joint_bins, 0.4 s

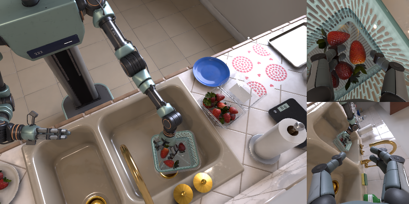R joints 14 19 117 81 -70 -19, 534 -96 347, 43 88 -19, 42 -1 91, 58, tips 0 -38 146, 12 37 147, -12 37 147. L joints 56 9 22 24 -66 16, 714 267 39, 26 -27 -93, -86 -51 -9, 58, tips 0 38 145, 12 -36 146, -12 -37 146. Torso joints 682. Camera 957 64 1167, -41 23 -88, 47 88 1

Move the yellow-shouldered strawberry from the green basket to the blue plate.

128 128 128 128 128 128 118 128 128 128 128 128 128 128 128 128 130 128 124 128 130 127 119 128 128 128 128 128 128 128 128 128 128
